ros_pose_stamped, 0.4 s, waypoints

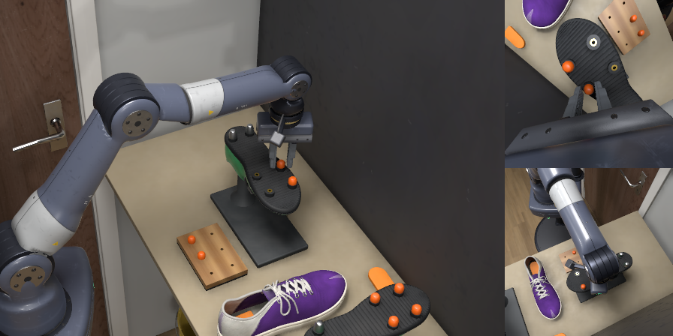R 578 242 213, 0 0 -100, -100 0 0, 25. Camera 377 -1030 1442, 8 71 -70, 100 -7 4
pose: {position: {x: 0.5780, y: 0.2423, z: 0.2126}, orientation: {x: -0.706, y: 0.708, z: 0.002, w: 0.000}}
gripper: {position: 0.0247}

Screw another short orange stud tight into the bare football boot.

pose: {position: {x: 0.5782, y: 0.2424, z: 0.2126}, orientation: {x: -0.935, y: 0.354, z: 0.001, w: 0.001}}
gripper: {position: 0.0000}
